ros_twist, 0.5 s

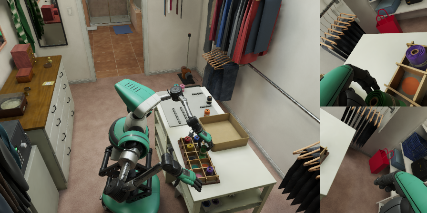R 378 -491 284, 0 0 -100, 100 0 0, 96, tips 15 -12 123, 21 106 124, 4 106 125, -13 107 122, -28 104 102. L 537 -90 128, 0 0 -100, -94 34 0, 35, tips 15 -20 125, 24 -70 125, 6 -71 125, -9 -40 65, -21 -39 58. Base. Camera 254 -1175 1293, -1 80 -60, 100 2 0

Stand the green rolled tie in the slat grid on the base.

right_twist: {linear: {x: 0.000, y: 0.000, z: 0.000}, angular: {x: 0.00, y: 0.00, z: 0.00}}
right_gripper: {position: 0.096}
right_thumb: {thumb_x: 0.000, thumb_y: 0.000, thumb_z: 0.000}
right_index: {index_x: 0.000, index_y: 0.000, index_z: 0.000}
right_middle: {middle_x: 0.000, middle_y: 0.000, middle_z: 0.000}
right_ring: {ring_x: 0.000, ring_y: 0.000, ring_z: 0.000}
right_little: {little_x: 0.000, little_y: 0.000, little_z: 0.000}
left_twist: {linear: {x: 0.000, y: -0.001, z: -0.016}, angular: {x: 0.06, y: -0.03, z: 0.00}}
left_gripper: {position: 0.033}
left_thumb: {thumb_x: 0.000, thumb_y: 0.000, thumb_z: 0.000}
left_index: {index_x: 0.000, index_y: 0.000, index_z: 0.000}
left_middle: {middle_x: 0.000, middle_y: 0.000, middle_z: 0.000}
left_ring: {ring_x: 0.000, ring_y: 0.000, ring_z: 0.000}
left_little: {little_x: 0.000, little_y: 0.000, little_z: 0.000}
cmd_vel: {linear: {x: 0.000, y: 0.000}, angular: {z: 0.000}}
